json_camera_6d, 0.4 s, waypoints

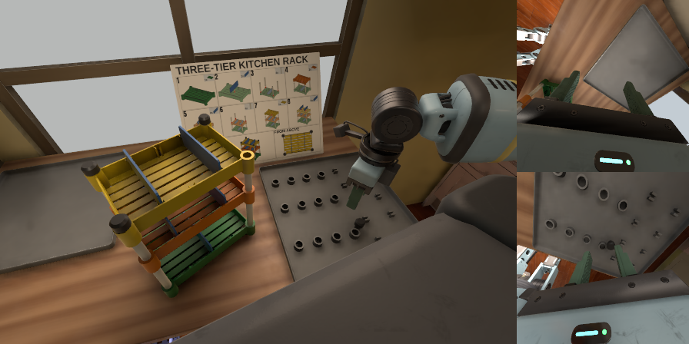R 222 54 531, 1 70 71, 63 -55 54, 42. L -509 30 350, 0 70 72, -67 -53 52, 80. Base. Camera 545, 0 -70 -71
{"right": {"position": [0.222, 0.054, 0.531], "rotation": [-0.774, -0.448, 0.448, 0.633, -0.553, 0.541], "gripper": 0.042}, "left": {"position": [-0.509, 0.030, 0.350], "rotation": [-0.744, 0.477, -0.468, -0.668, -0.534, 0.518], "gripper": 0.080}, "base": [0.000, 0.000, 0.000]}

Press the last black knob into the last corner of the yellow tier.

{"right": {"position": [0.258, 0.098, 0.561], "rotation": [-0.774, -0.446, 0.450, 0.633, -0.554, 0.540], "gripper": 0.042}, "left": {"position": [-0.510, 0.030, 0.350], "rotation": [-0.744, 0.476, -0.469, -0.668, -0.534, 0.518], "gripper": 0.080}, "base": [0.000, 0.000, 0.000]}
